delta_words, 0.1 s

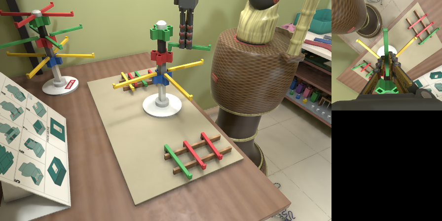R 75 316 793, 0 100 0, -26 0 -97, 11. Base. Camera 634, 0 62 78, 100 0 0

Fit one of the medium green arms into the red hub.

R down 10 tipright 1 close 11 B500500500
